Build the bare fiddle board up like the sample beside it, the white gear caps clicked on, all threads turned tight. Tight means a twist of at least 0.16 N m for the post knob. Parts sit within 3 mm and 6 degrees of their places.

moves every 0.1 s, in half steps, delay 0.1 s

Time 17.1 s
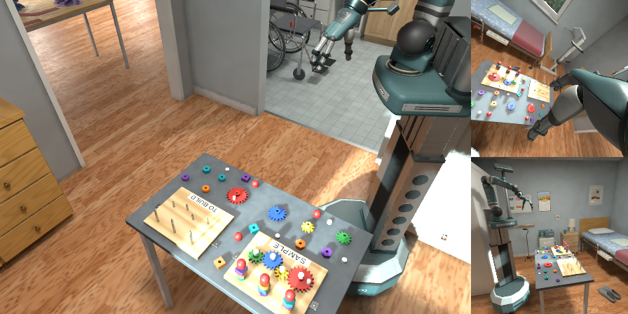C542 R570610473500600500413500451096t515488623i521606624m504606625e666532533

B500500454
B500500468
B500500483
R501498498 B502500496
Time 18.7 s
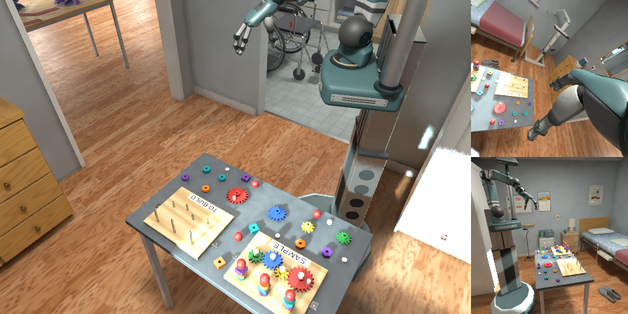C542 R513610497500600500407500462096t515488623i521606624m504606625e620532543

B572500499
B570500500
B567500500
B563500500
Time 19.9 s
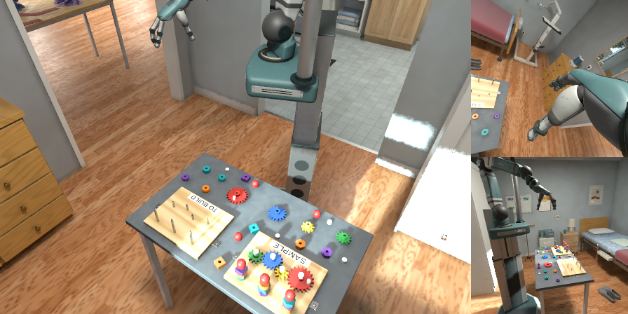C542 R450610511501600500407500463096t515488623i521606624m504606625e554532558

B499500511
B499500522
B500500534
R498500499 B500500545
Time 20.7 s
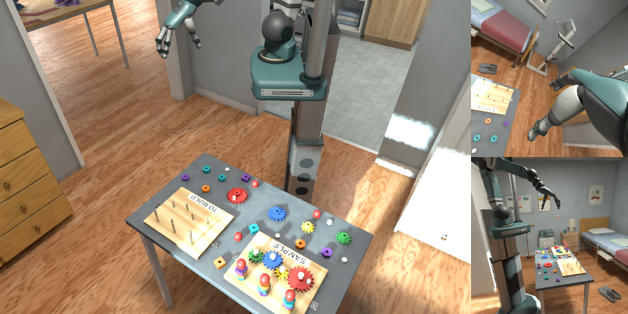C542 R460610491501600500417500444096t515488623i521606624m504606625e552532558

B500500579
B500500581
B500500583
B500500582
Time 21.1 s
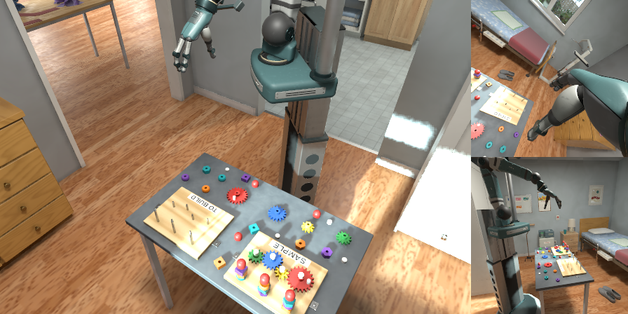C542 R475610471501600500432500427096t515488623i521606624m504606625e549532558

B500500579
B500500574
B500500569
B500500563
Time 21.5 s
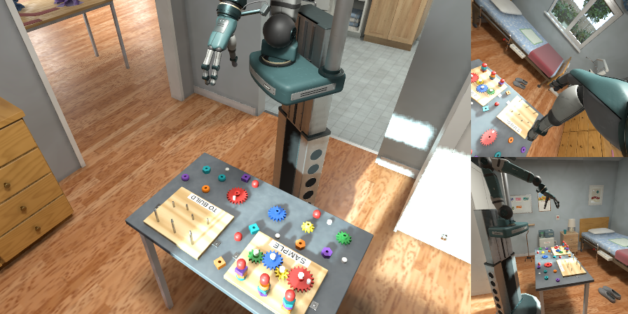C542 R495610456501600500450500413096t515488623i521606624m504606625e547532557

B500500554
B500500545
B500500534
B500500524
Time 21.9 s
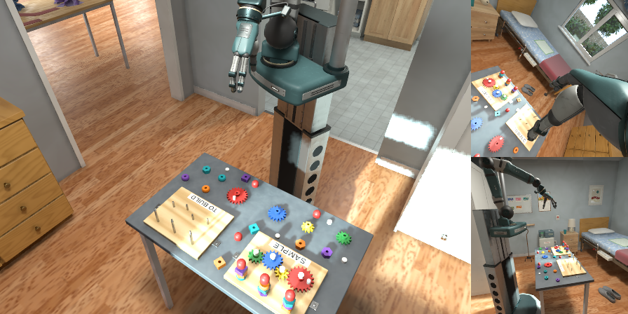C542 R509610448501600500464500407096t515488623i521606624m504606625e546532556

B500500512
R497498501
hold
hold
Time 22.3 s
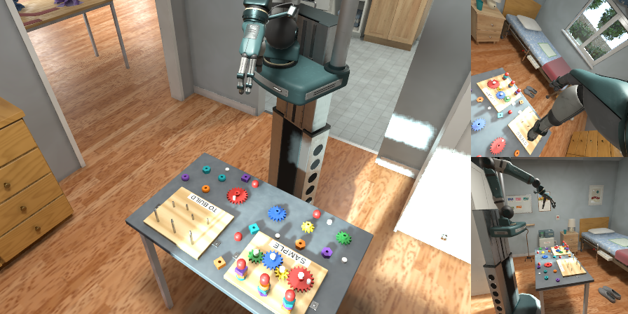C542 R512610447501600500467500406096t515488623i521606624m504606625e546532556

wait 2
Rm500498500
Ri498500500m500481499
Ri496500500m500456485
Ri495500500m501444462
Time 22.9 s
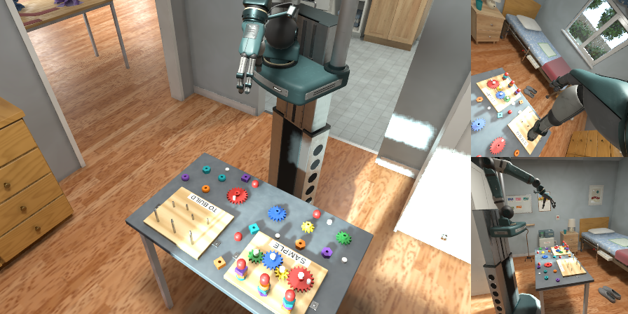C542 R512610447501600500467500406096t515488623i521606624m504601625e546532556

Rm502458456
Ri498500500m502481468
hold
Rm501498493
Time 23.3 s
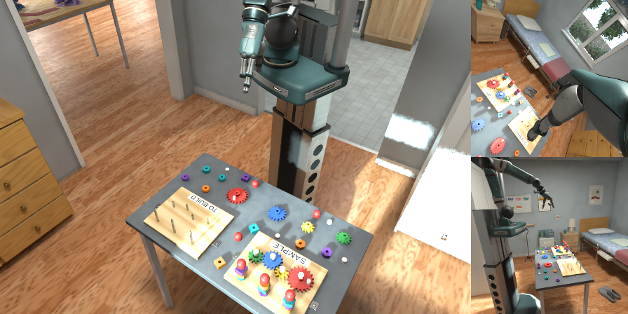C542 R512610447501600500467500406071t515488623i516604624m506545582e546532556

Rt500501500i499499500m500500495
R500510500t500511501i499489501
R500524500t500514501
R496552498498502499500t500515501i500485501
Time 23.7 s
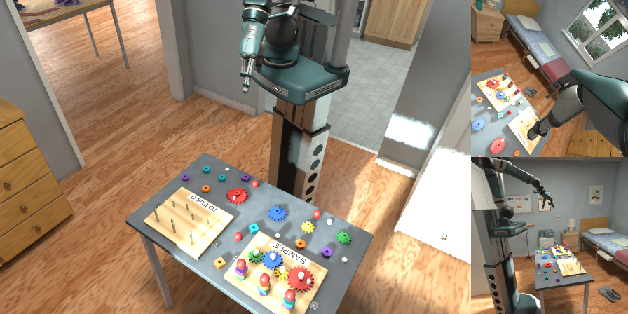C542 R512611447501600500467500406067t515491624i515602625m506544575e546532555

R492580494498504499500t500513500i500487500
R485600489497508497500t500513500i500487500
R480610485496512494500t500512500i500489500
R474614484494516493500t500505500i500497500m500500499
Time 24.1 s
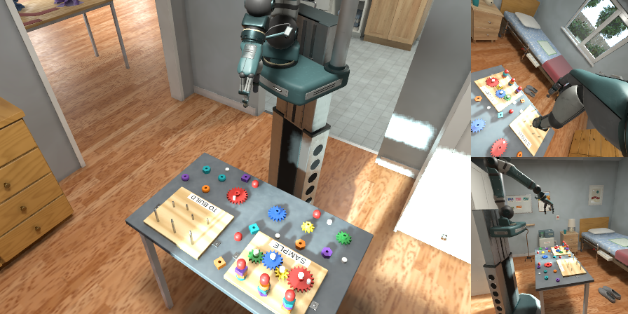C542 R511626446502600499464500407040t515509624i515584625m506544574e543531547

R470612485494518493500t500508500i501493500m500500497
R468610488492520492500t500502500i500498500m500499500
R466612492492522492500t500499500m500500501
R465612500491524490500t500505499i500493499m500499500
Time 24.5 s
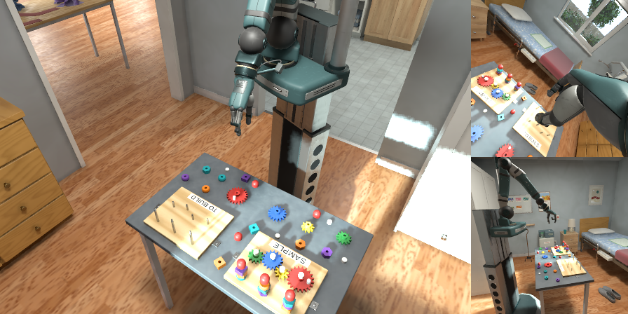C542 R506649442507600495452499412027t515517624i515576625m506544573e535532527

R466612509491526490500t500501500i500501500m500500501
R470612520490528489500i500501500
R474612530489528491500t500498500
R481610540491526492500
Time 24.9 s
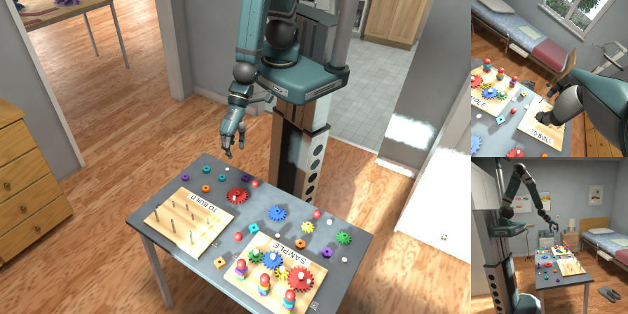C542 R499673443513598487437498423026t515518624i515575625m506543574e523540504

R486608548491526492500t500499500
R492604553491524492500
R497602557491524492500
R500604559492522492500
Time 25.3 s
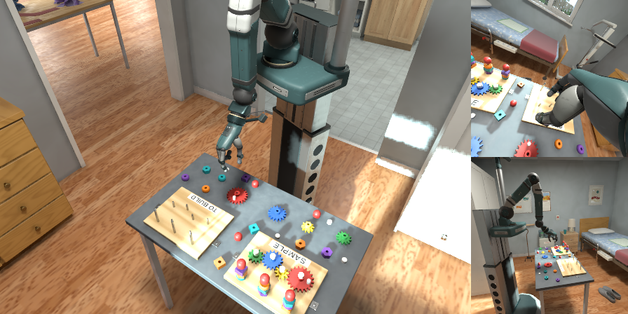C542 R497695452516596478423498436028t515517624i515576625m506543575e508558485

R505604559492520494500
R507604553493518495500
R509606550493516495500
R507604540495512496500
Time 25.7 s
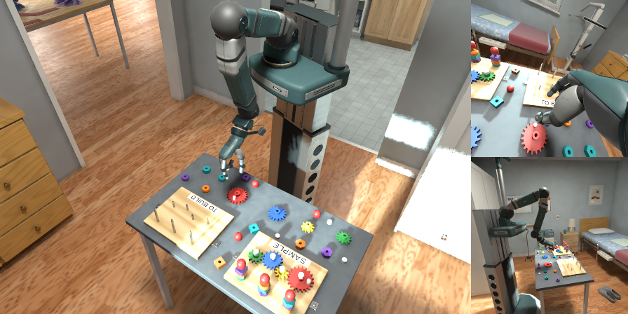C542 R498717463518594470415499448028t515517624i515576625m506543575e496585473

R506604531497510497500
R504586521498506499500
R502560512
R498532504
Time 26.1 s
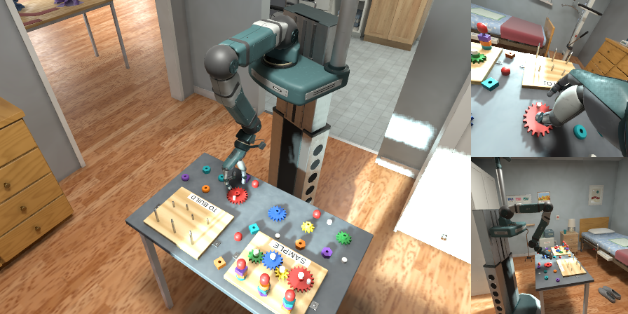C542 R499738470518592466411500454028t515517624i515576625m506543575e490612470

hold
hold
hold
R500500500
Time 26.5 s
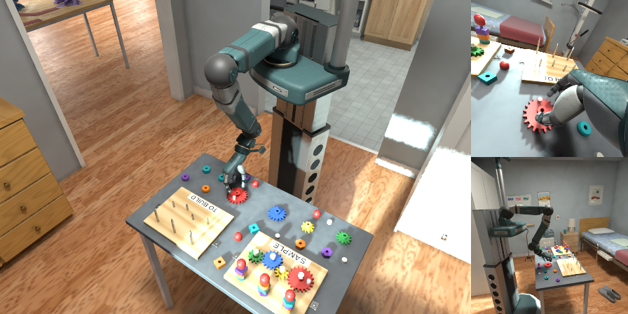C542 R499742470517592466411500454028t515517624i515576625m506543575e490616471

R500504500t500505500i500495500
R502514501
R502524501t500505500
R500528500t500504500i500496500
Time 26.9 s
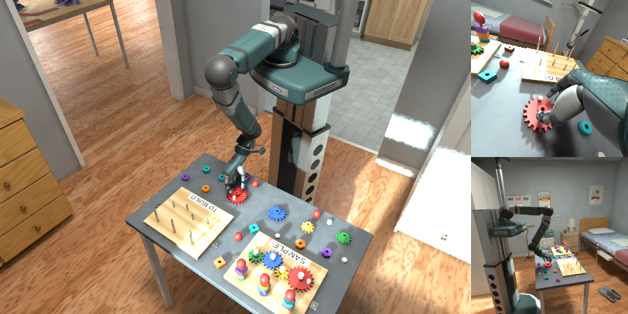C542 R499744470517592466411500454022t515521624i515572625m506543575e490618471

R500528500t500504500i500496500
R500522500t500504500i500496500
R500514500t500504500i500495500
Rt500504500i500496500
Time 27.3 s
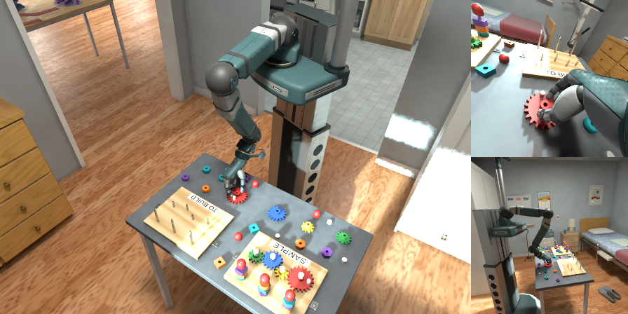C542 R499749470517592466411500454016t515525624i515568625m506543575e490623471

Rt500504500i500495500
Rt500504500i500495500
Rt499505500i500495500
Rt499502500i500495500
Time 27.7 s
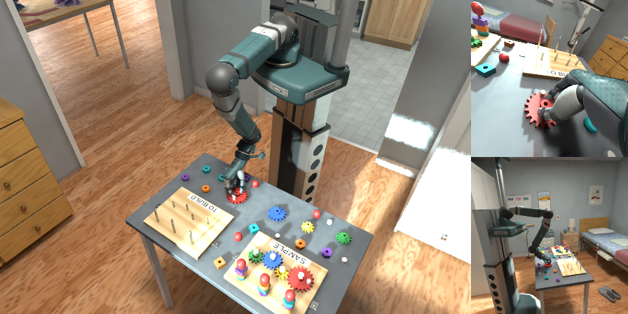C542 R499749470517592466411500454010t516528625i516563626m506543575e490624471

Rt499503499i500497499
Rt500508498i501493498m500500498
R499498502t501513496i502489496m500500497
R499486502t501514496i502488496
R498470499t501512497m500500497
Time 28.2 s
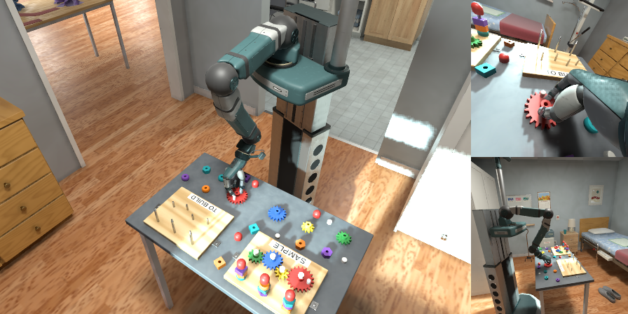C542 R499749470517593466411500454008t516530624i516561625m506543573e490623471

R493456491t500507498i501493498m500500497
R485448478t500506499i501494499m500500497
R473452462m500500497
R463462449m500500497
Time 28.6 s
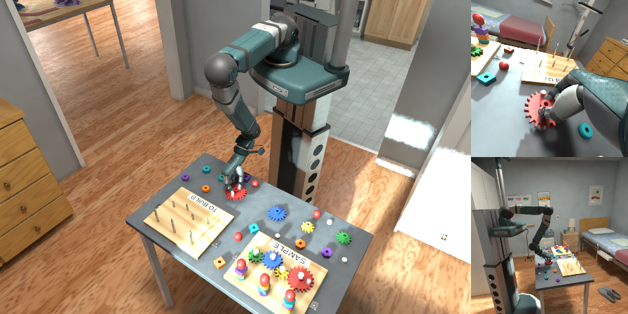C542 R498741468517593466411500454008t516530624i516561625m506544570e490614471

R452474435m500500497
R444484423
R436492416t500507498m500501498
R435498413t501509498i501492497m500501498
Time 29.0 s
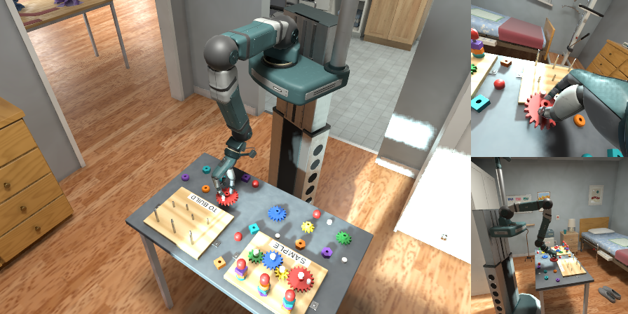C542 R489735455517592466411500454008t516529625i516561626m506544566e491602471

R436500416t501510497i501491496m500501498
R443500425t501511497i501489496m500500498
R456500446t501513496i502488496
R472500468t501513496i502487496m500500499
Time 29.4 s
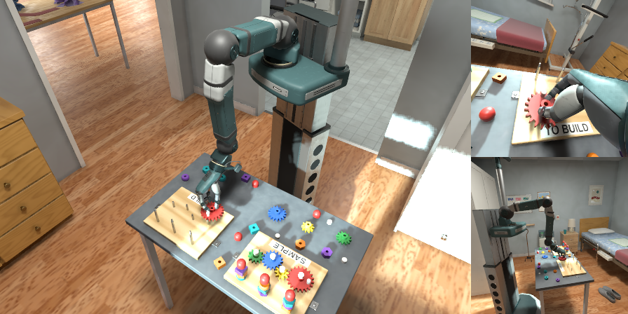C542 R476735437518592466411500454008t516530624i515561625m506545564e491600472

R487500485
Rt500509498i501491498
Rt500505499i501494499
Rm500500501
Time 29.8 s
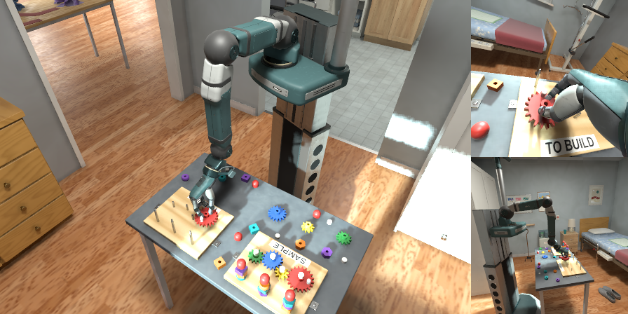C542 R472735433517593466411500454007t516531624i515561625m507545563e491600472

hold
R504504502m500500502
R505510504
R504516502
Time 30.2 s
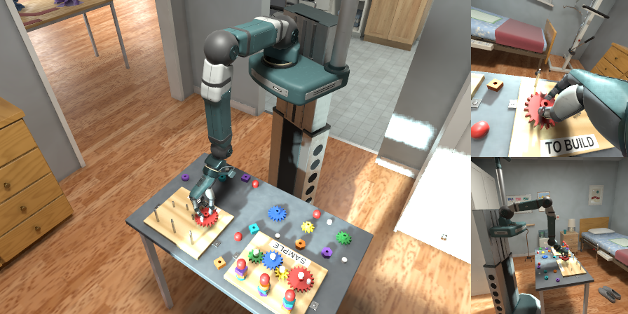C542 R473736433517592466411500454008t516530624i516562626m507545564e491600472

R500518500
R500520500
R499522502
R500522500
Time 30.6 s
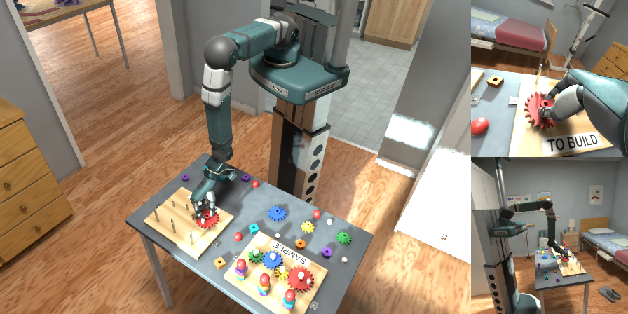C542 R473739433517592466411500454008t516530624i516562626m507545565e491604471

R502522501
R500518500
R499514502
R499508502
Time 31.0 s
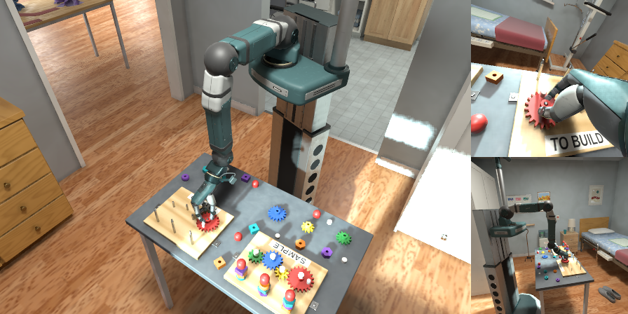C542 R473744433517592466411500454008t516530624i516562626m507545565e490608471

hold
Rt500507499i501493498
Rt500506499
Rt500504499i500495499
R500502500t500501500i500499500
Rt500498500i500501500
Rt500496500i500503500
Rt500494500i500506500
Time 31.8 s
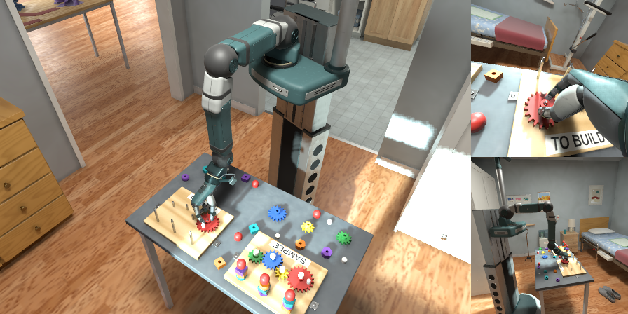C542 R473745433517592466411500454010t516529625i516563626m507545565e490609471

R500494500504496502500t500481499i500520499m500500502
R501486498507490505500t499473499i500528498m500499507
R502474496511482509500t499482499i500521498m500499507
R501466498516476513500t499494500i500507500
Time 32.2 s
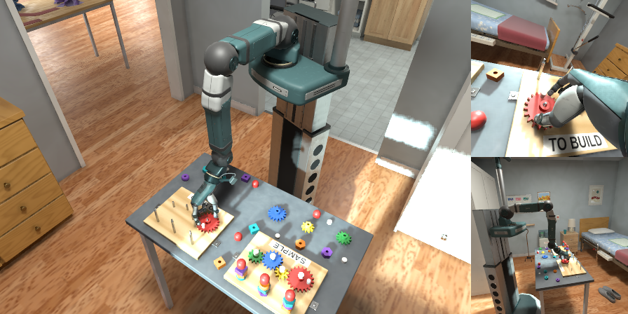C542 R473743433516594470413499450040t516509624i515585625m507544569e490608471

R500462500517472516500t500502500i500498501m500500503
R501464503517472516500
R502476512518474514500t500502500m500500502
R498490519519476512500i500499500
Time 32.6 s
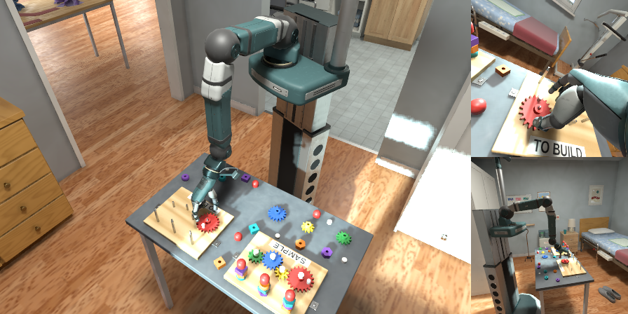C542 R473736434510598484425497434042t515508624i515586625m507544573e492599471

R498510521519476512500
R497522516516476513500
R500526509513480510500
R500524504508486506500
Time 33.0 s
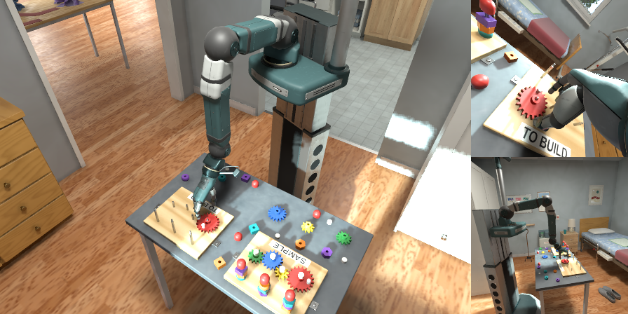C542 R472738439502600497438499422041t515508624i516586625m507544574e491598472

R500524500
R500526500
R502520496500498500500
R504512491
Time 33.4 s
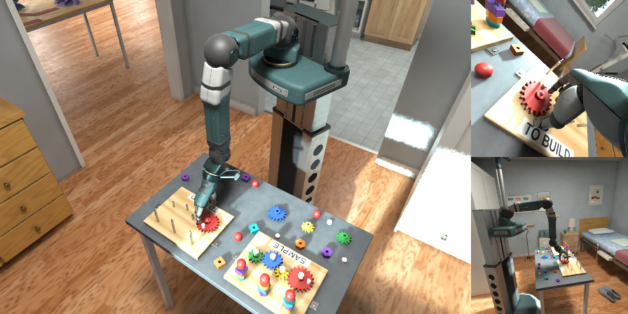C542 R472743439500600500441500419041t515508624i516586625m507544574e491602471

R509506484500496500500
R515502480500494500500
R521500481500494500500
R528498486500494500500
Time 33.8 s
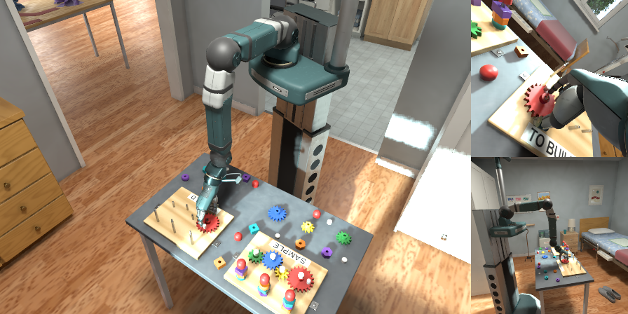C542 R474745435500600501444500417041t515508624i515586625m507544574e492604470

R531498494500494500500
R529500499500494500500
R521500502
R514500504500498500500
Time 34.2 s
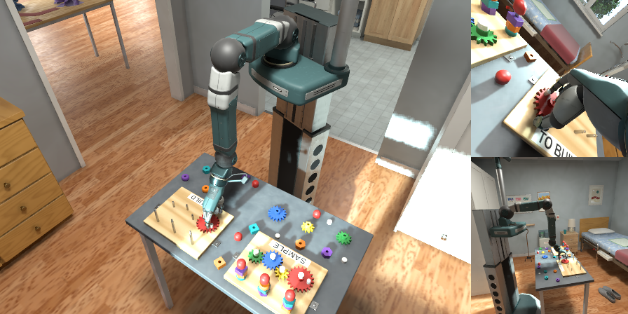C542 R480744435500600501448501415041t515508624i515586625m507544574e496604468

R506498501
R503492499
R496478498
R494470498
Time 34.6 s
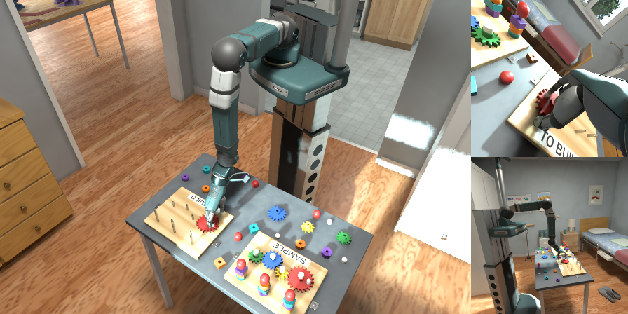C542 R481743435500600500448500414041t515508624i515586625m507544574e496603467

R496478498
R498492499
hold
hold
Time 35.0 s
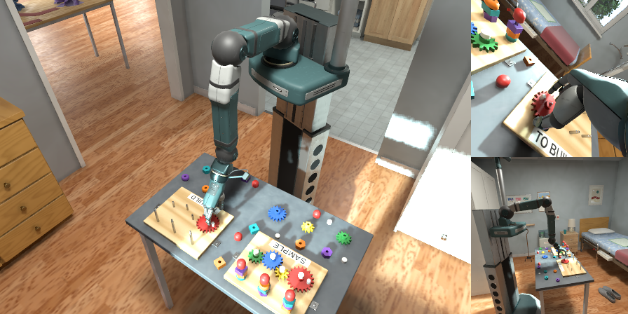C542 R480740434500600501448501414041t515508624i515586625m507544574e497599468

R506490501t500505500i500495500
R517482501498498499500
R545482498500490500500i500495500
R571492496500484500500t500504500i500495500
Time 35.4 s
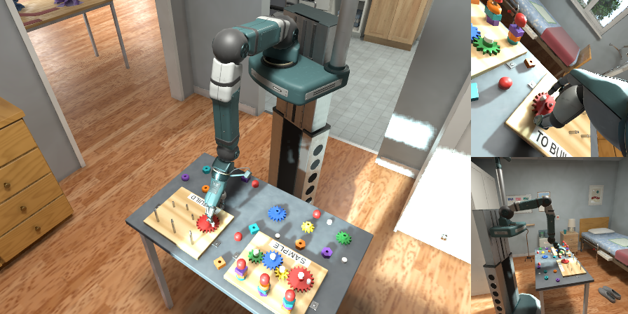C542 R483737434500600500449500414035t515512624i515582625m507544574e497597468

R596500496500478500500
R610506493500476500500t500503500i500497500
R616508494500474500500i500497500
R618508495500472500500t500506499i500493499m500500498
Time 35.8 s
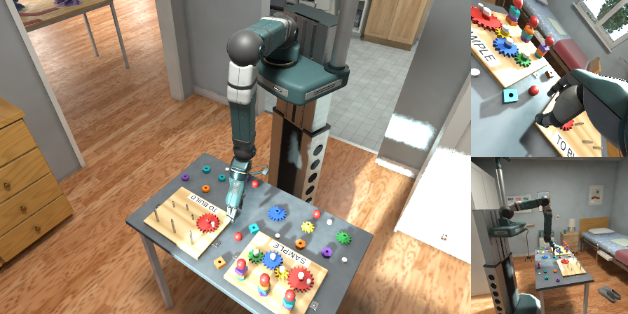C542 R503738434500600500464500407030t515515624i515577625m507544574e508596463

R618508495500470500500t500501500i500498500m499500500
R621508494500470500500i500502500
R621508494501470498500m500500501
R621508494501470498500
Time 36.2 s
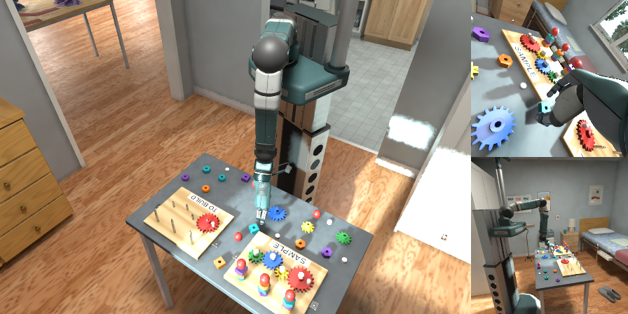C542 R527739433499600500485500401027t515517624i516575625m506544574e524598458

R618508495498470499500
R618508495498470499500
R615508496501472498500
R606506496501474498500
